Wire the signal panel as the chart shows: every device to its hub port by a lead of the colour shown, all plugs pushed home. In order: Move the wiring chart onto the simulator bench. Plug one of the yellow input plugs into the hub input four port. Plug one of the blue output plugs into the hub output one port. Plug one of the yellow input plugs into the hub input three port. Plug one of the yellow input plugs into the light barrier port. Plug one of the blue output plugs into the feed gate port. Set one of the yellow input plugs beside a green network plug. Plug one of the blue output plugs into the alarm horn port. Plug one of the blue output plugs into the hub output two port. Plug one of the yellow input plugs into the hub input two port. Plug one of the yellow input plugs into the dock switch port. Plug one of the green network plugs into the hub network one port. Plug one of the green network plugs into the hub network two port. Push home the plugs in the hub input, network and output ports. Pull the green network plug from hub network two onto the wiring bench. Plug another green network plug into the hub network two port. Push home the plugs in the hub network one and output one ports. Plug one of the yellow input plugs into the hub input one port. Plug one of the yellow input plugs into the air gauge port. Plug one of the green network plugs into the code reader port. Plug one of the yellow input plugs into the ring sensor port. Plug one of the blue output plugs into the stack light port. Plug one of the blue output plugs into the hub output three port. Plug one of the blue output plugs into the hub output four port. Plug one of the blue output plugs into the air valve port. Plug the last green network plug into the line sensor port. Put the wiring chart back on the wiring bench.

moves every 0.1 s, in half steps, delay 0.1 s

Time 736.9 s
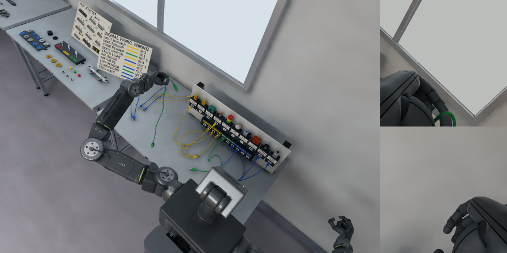C552 R687750332480526594598500521013t514521590i515558592m505536563r492534555l482533550e625773238 L499700469597524507509493401000t515469590i516457592m505462552r492464547l482465543e429723382

hold
hold
hold
hold
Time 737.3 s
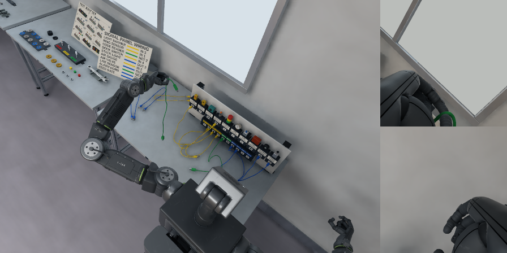C552 R687750332480526594598500521013t514521590i515558592m505536563r492534555l482533550e625773238 L499700469597524507509493401000t515469590i516457592m505462552r492464547l482465543e429723382

hold
hold
hold
hold
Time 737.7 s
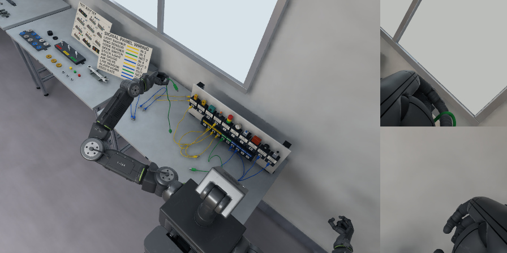C552 R687750332480526594598500521013t514521590i515558592m505536563r492534555l482533550e625773238 L499700469597524507509493401000t515469590i516457592m505462552r492464547l482465543e429723382

hold
hold
hold
hold
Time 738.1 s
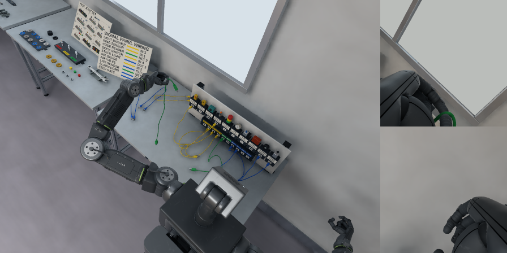C552 R687750332480526594598500521013t514521590i515558592m505536563r492534555l482533550e625773238 L499700469597524507509493401000t515469590i516457592m505462552r492464547l482465543e429723382

hold
hold
hold
hold
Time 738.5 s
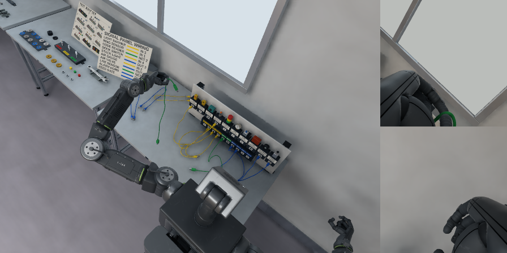C552 R687750332480526594598500521013t514521590i515558592m505536563r492534555l482533550e625773238 L499700469597524507509493401000t515469590i516457592m505462552r492464547l482465543e429723382

L500514503
L501530507
L502544511
L504550513
